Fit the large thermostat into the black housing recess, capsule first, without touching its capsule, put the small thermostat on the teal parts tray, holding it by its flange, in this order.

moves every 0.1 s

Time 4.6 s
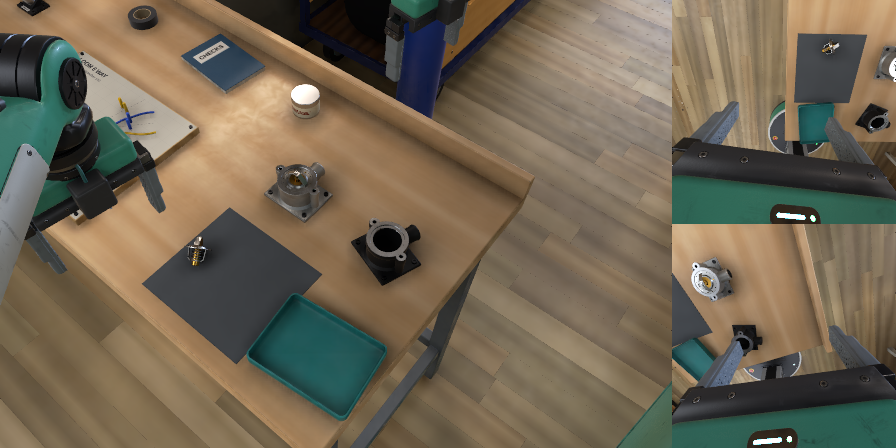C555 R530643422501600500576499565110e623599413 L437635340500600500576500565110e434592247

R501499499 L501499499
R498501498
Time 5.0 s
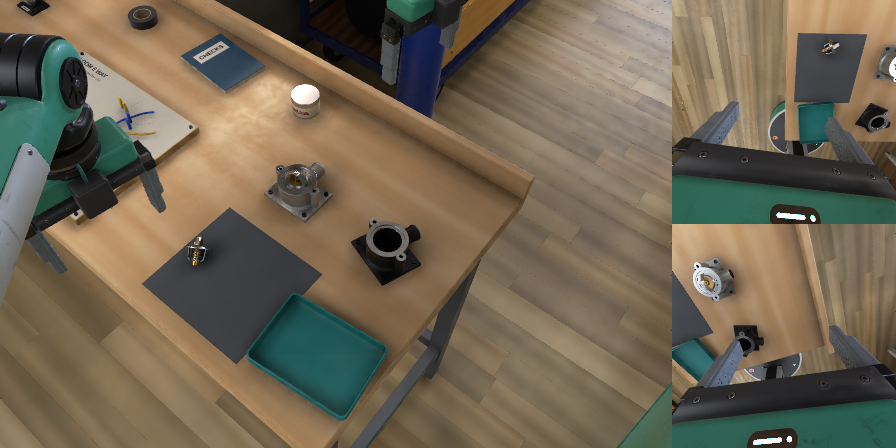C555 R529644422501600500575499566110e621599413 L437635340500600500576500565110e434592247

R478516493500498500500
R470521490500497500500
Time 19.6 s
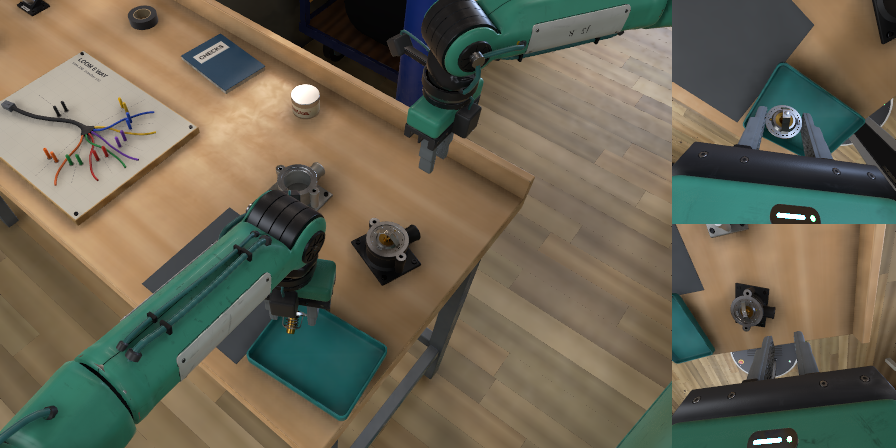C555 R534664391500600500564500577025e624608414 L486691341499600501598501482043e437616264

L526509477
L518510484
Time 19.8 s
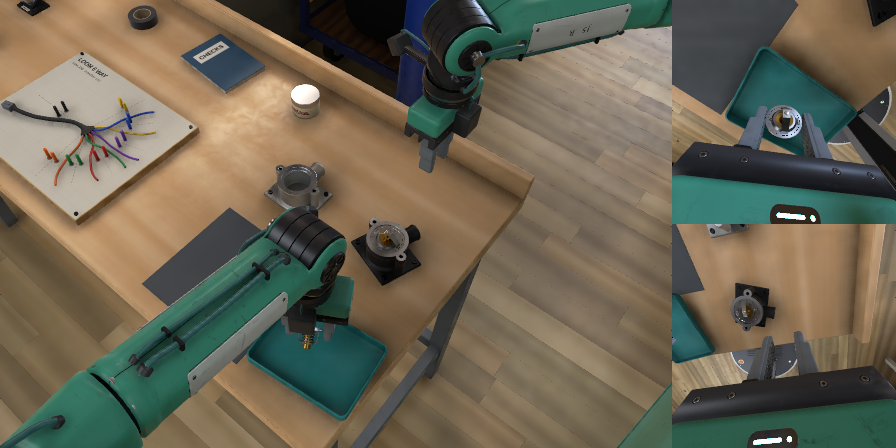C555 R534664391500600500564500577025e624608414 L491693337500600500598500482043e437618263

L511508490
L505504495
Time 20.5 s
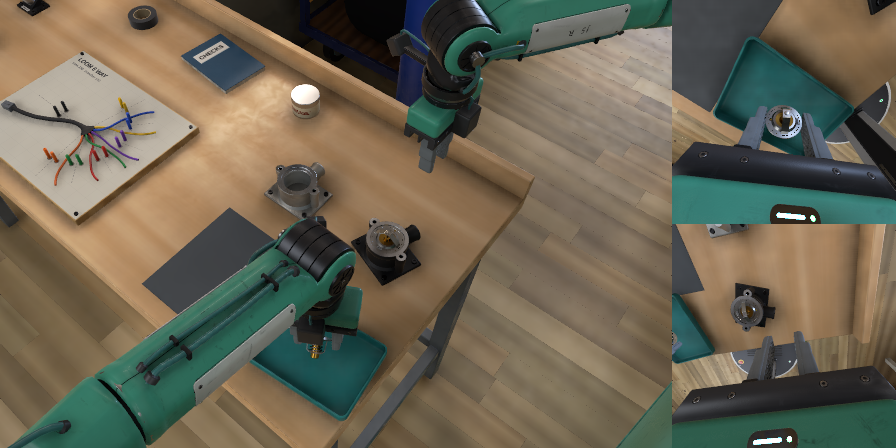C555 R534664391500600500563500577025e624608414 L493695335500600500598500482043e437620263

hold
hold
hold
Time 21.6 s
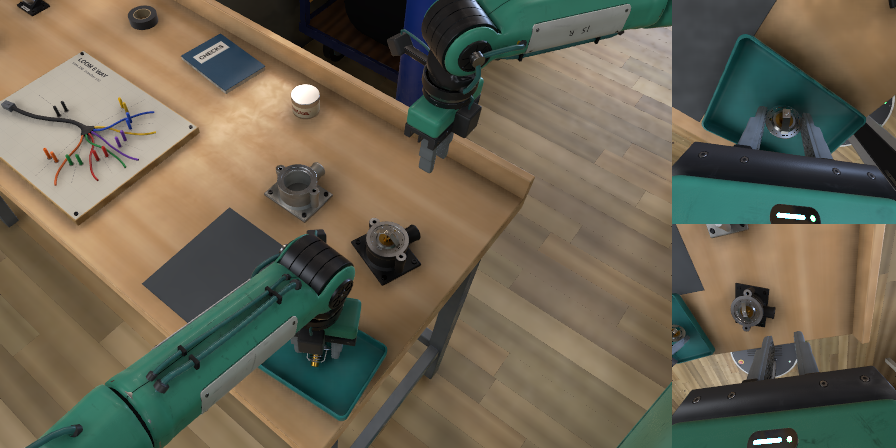C555 R534664391500600500564500577025e624608414 L493702335500600500598500482043e437624264

hold
hold
L500501499500500500515
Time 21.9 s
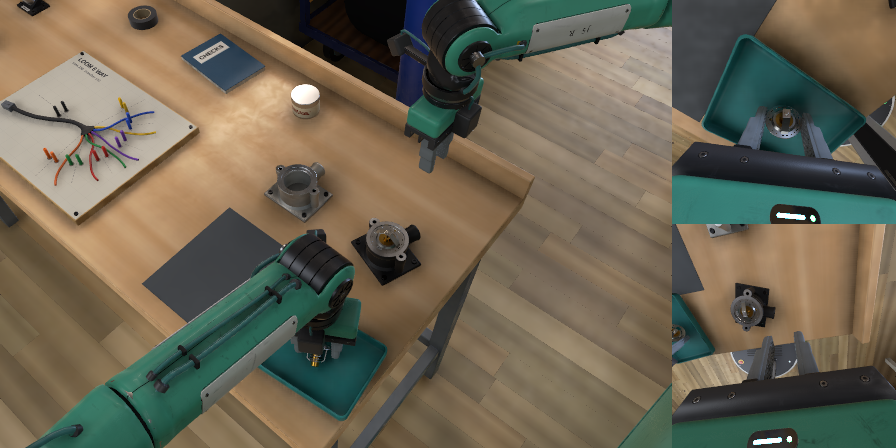C555 R534664391500600500564500577025e624608414 L493702335500600500598500482043e437624264

hold
hold
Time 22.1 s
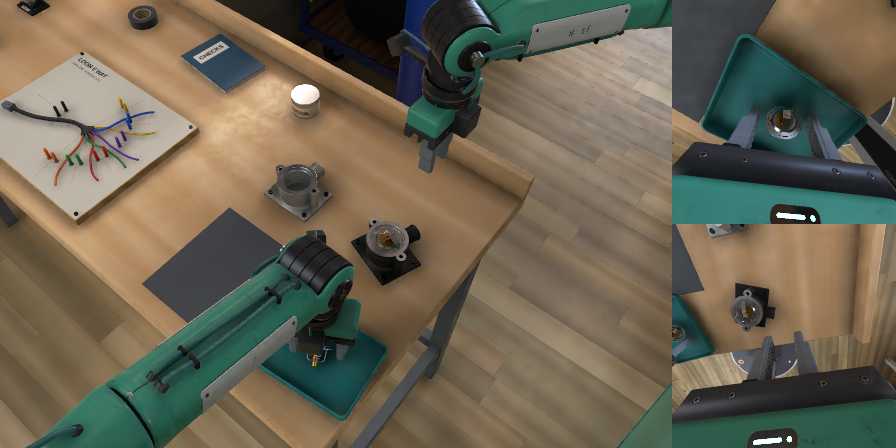C555 R534664391500600500564500577025e624608414 L493703335500600500598500482058e437624264

hold
L501495499
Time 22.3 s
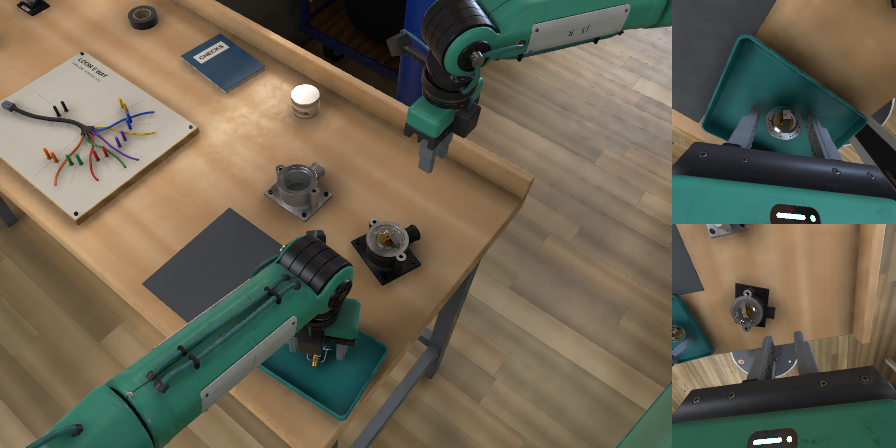C555 R534664391500600500564500577025e624608414 L493703335500600500598500482058e437624264

L501489500
L500480500e498487499
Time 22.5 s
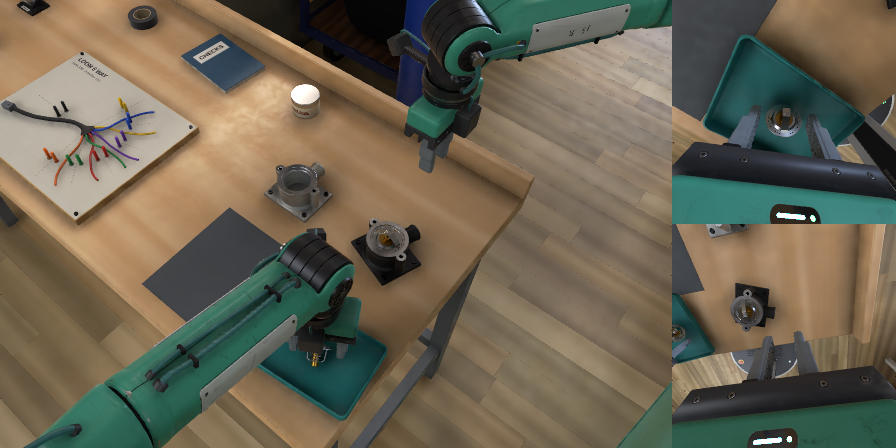C555 R534664391500600500564500577025e624608414 L493701335500600500598500482058e437623264

L500470499e498481499
L501463499
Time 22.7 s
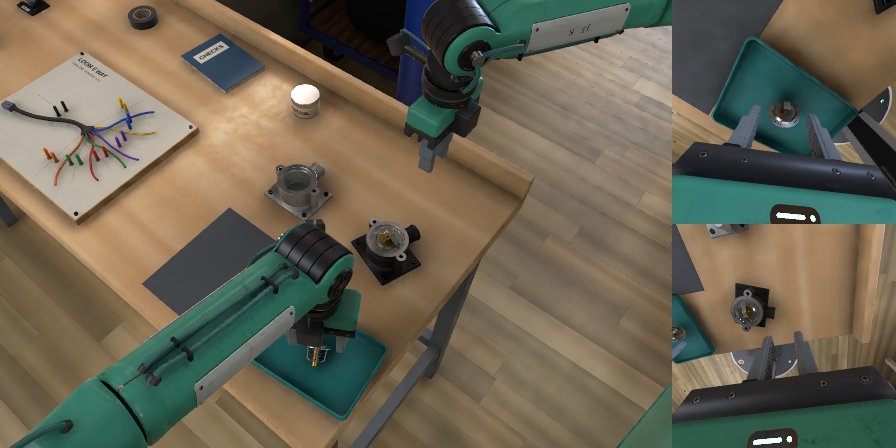C555 R534664391500600500564500577025e624607414 L493695335500600500598500482058e437619263

L501462498
L501467499
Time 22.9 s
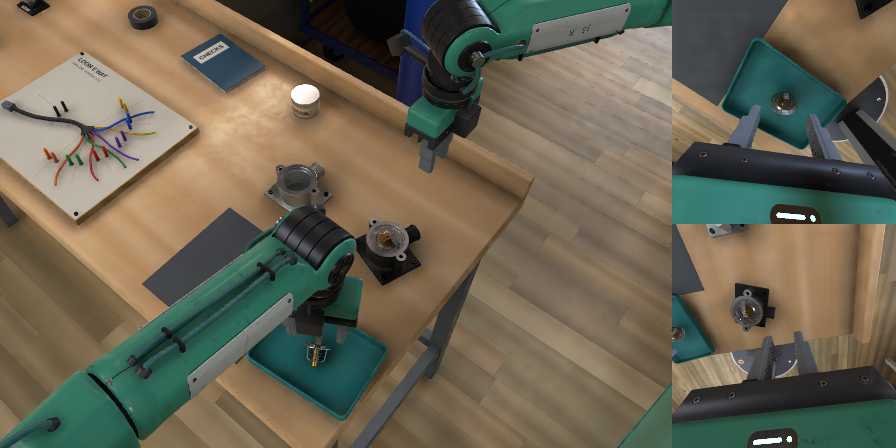C555 R534664391500600500564500577025e624607414 L493687335500600500598500482058e436615262

L501477499
L501487499
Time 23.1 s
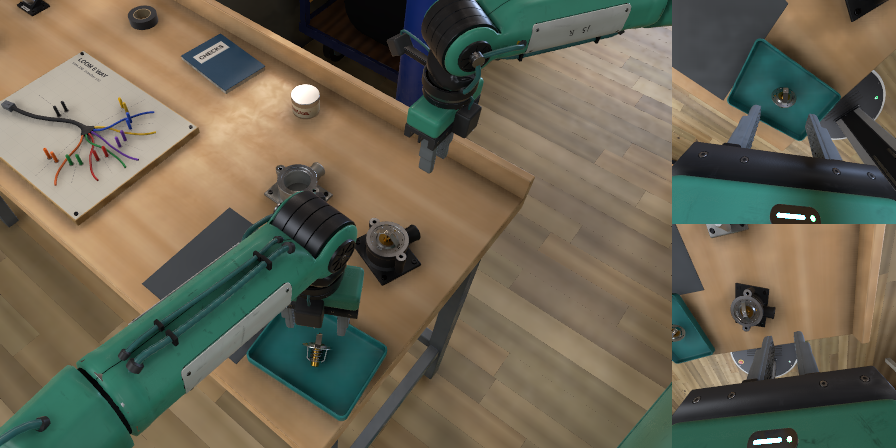C555 R534664391500600500564500577025e624607414 L493682335500600500598500482058e436613262

L500495499
hold
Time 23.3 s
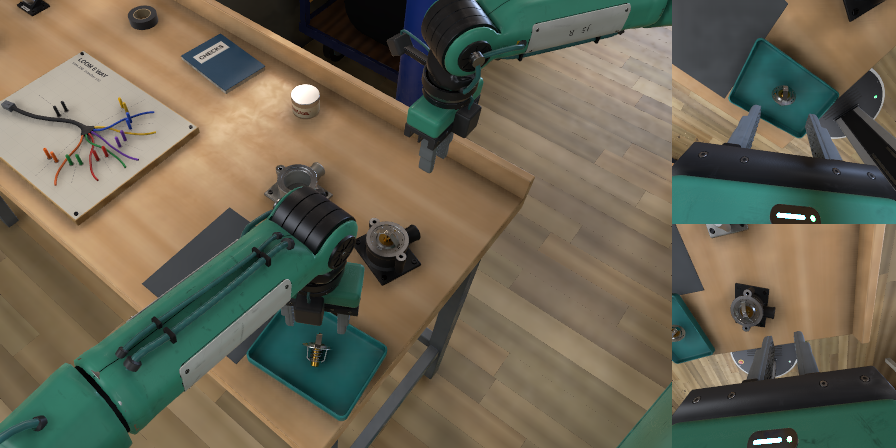C555 R534664391500600500564500577025e624607414 L493680335500600500598500482058e436612262

hold
hold
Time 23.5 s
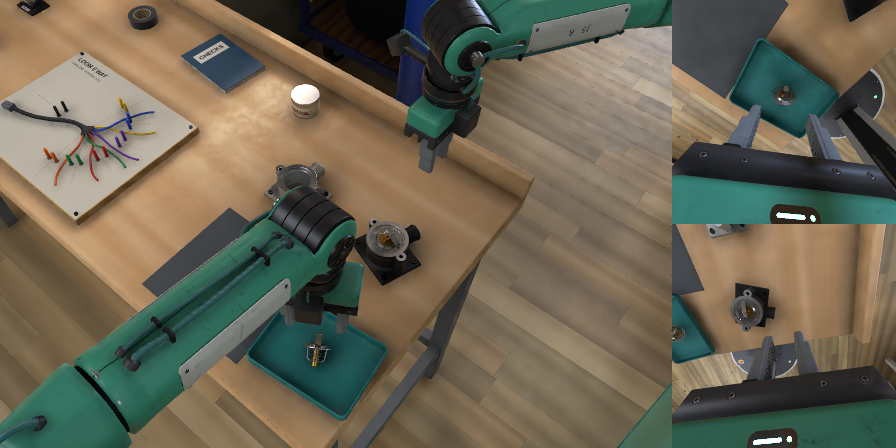C555 R534664391500600500564500577025e624607414 L493680335500600500598500482058e436612262

hold
hold
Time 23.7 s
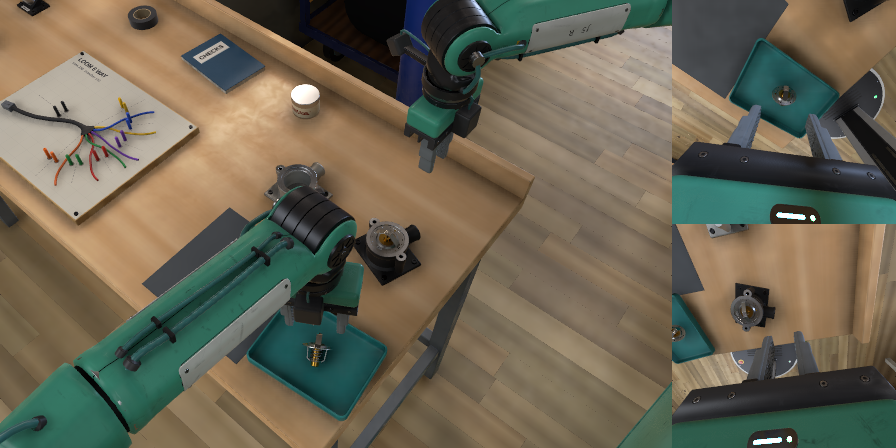C555 R534664391500600500564500577025e624607414 L493680335500600500598500482058e436612262

hold
hold
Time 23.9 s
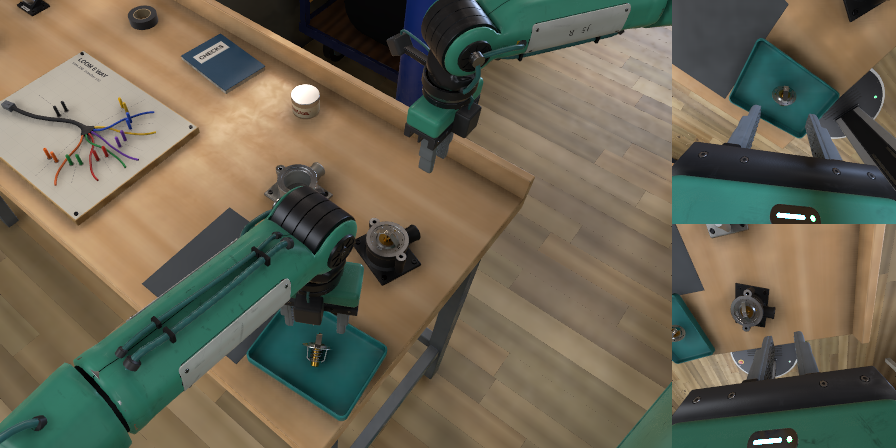C555 R534664391500600500564500577025e624607414 L493680335500600500598500482058e436612262

L501499499
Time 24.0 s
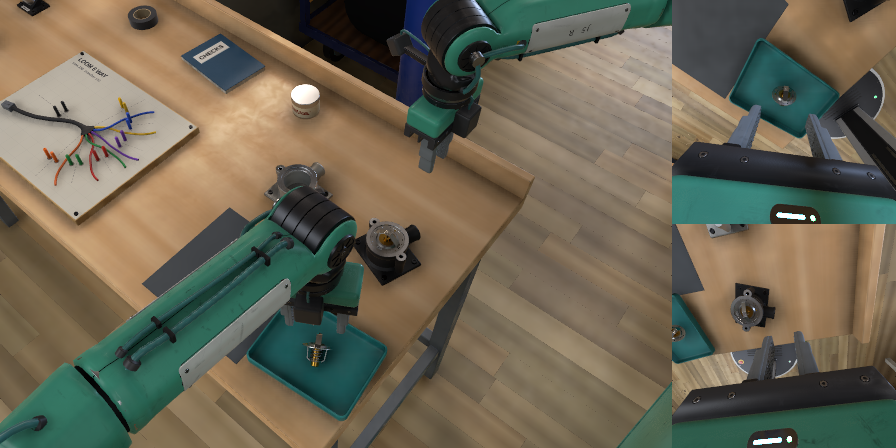C555 R534664391500600500564500577025e624607414 L493680335500600500598500482058e436612262

done
